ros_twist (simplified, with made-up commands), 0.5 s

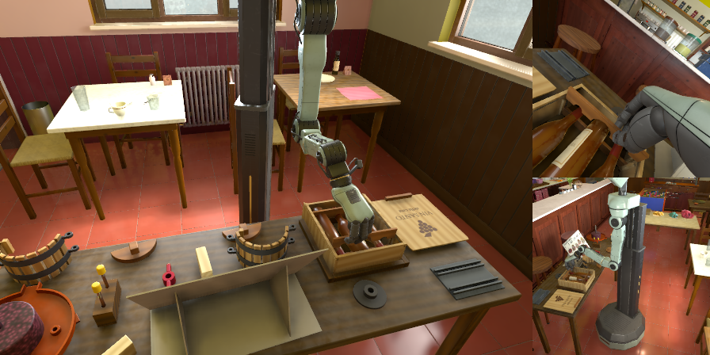R 273 -441 116, 7 -3 -100, 55 -83 7, 2, tips 20 46 148, 27 68 150, 6 65 150, -16 61 145. Base. Camera 93 -1185 810, -11 82 -57, 99 15 2

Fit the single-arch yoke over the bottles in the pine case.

twist: {linear: {x: -0.001, y: 0.001, z: -0.024}, angular: {x: 0.01, y: -0.03, z: 0.00}}
gripper: {position: 0.000}
thumb: {thumb_x: 0.000, thumb_y: 0.000, thumb_z: 0.000}
index: {index_x: 0.000, index_y: 0.000, index_z: 0.000}
middle: {middle_x: 0.000, middle_y: 0.000, middle_z: 0.000}
ring: {ring_x: 0.000, ring_y: 0.000, ring_z: 0.000}
cmd_vel: {linear: {x: 0.000, y: 0.000}, angular: {z: 0.000}}
